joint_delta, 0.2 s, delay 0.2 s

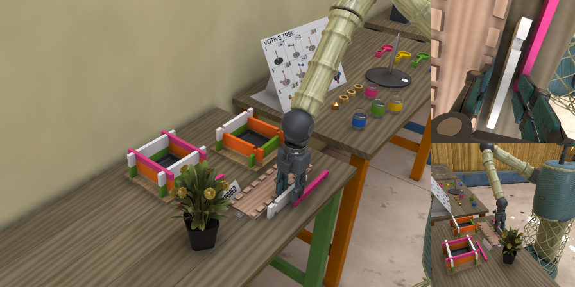R joints 121 25 37 126 -86 -44 4, 562 -96 41, 0 -1 -100, -99 16 0, 42. Torso joints 648. Base. Camera 224 890 911, 43 -70 -57, -85 -52 0

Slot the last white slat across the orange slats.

R500501500499501500498459 B500500500
